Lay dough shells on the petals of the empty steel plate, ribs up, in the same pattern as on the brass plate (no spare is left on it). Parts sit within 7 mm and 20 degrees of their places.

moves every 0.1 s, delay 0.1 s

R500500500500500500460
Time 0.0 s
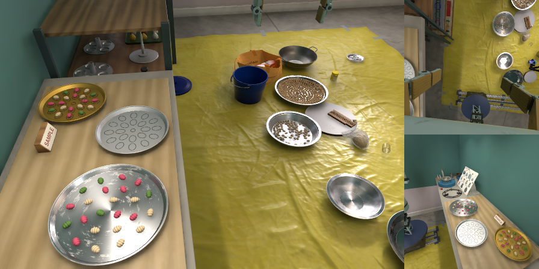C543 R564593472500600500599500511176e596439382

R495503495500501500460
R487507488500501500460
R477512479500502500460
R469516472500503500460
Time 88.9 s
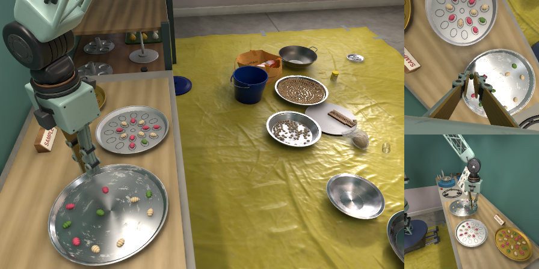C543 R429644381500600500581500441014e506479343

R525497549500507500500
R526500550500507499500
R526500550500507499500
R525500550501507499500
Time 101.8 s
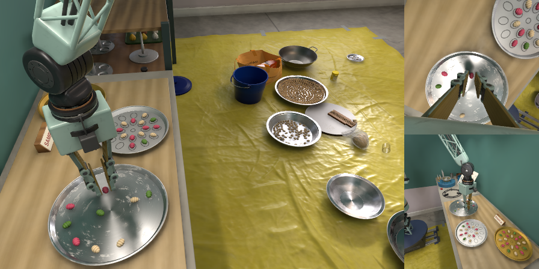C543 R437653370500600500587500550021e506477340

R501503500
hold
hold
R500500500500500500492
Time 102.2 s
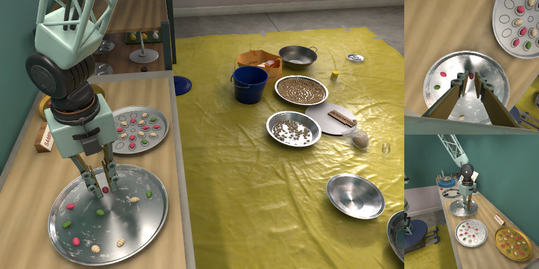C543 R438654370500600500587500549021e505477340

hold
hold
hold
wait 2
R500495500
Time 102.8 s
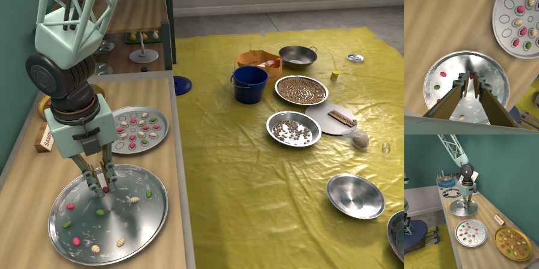C543 R437654370500600500587500549013e505477340

R500487500
R500481506
R501480517500502500500
R502483531500504500500
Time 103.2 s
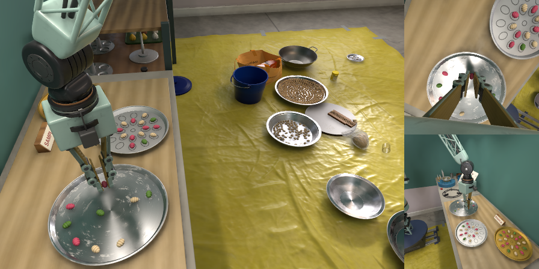C543 R438648371500600500587500549013e507474340

R502487542500506500500
R503493549500507500500
R503497553500508500500
R503499554500508500500
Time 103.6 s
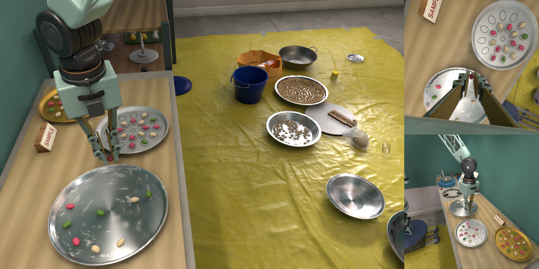C543 R439643393500600500592500539013e512476352

R503500555501508500500
R504501555501508500500
R503500554501508501500
R503501555502508501500
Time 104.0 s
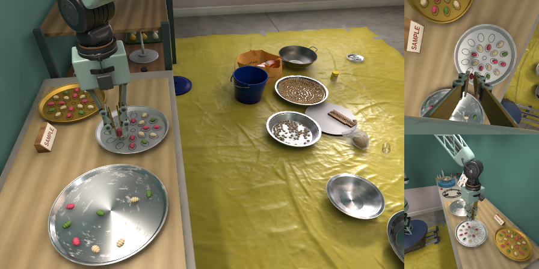C543 R441643417500600498596500528013e515484366

R504502555502507500500
R503504552502507500500
R502508547502507501500
R503509537502506501500
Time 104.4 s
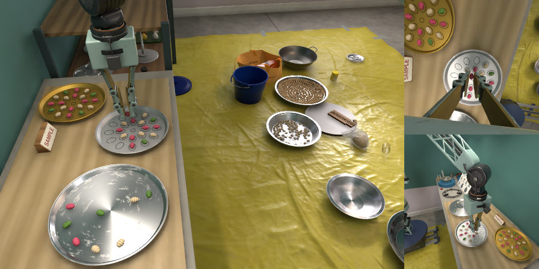C543 R442645439501600498599500517013e518494378

R501509526
R500507514502502500500
R500503505
hold
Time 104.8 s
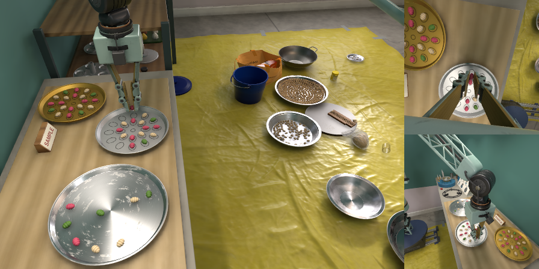C543 R443647447501600499599499513013e518500383

hold
hold
hold
R499508500
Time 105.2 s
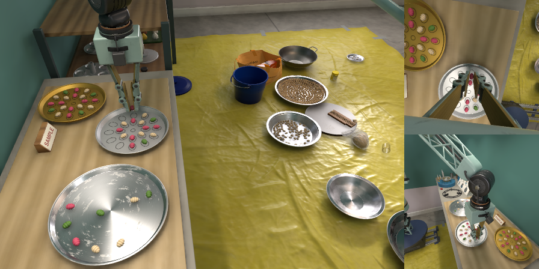C543 R443647447500600500599500513013e518499382

R499516500
R499518500
R500511500500500501500
R500504500
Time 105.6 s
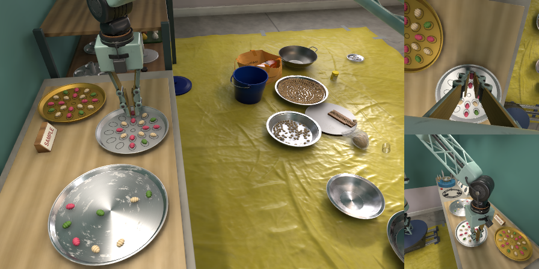C543 R442653447500600500599500513013e517503383

R500503500500500500508
hold
hold
hold
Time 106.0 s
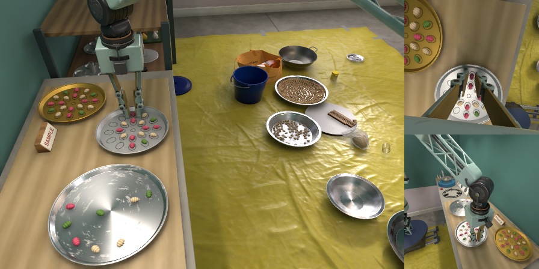C543 R442654447500600500599500513022e516503383

R500498500
R500491500
R500483498500499500500
R499480490500497500500
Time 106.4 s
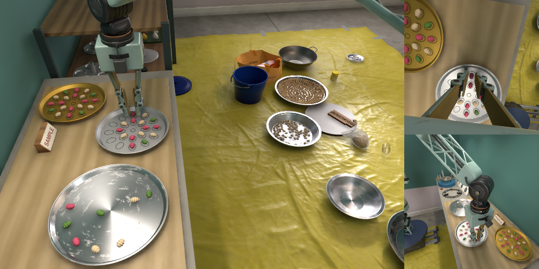C543 R442652447500600500599500513022e517502383

R499481478500494500500
R499486465500490500500
R499489457500487500500
R498494452500485499500
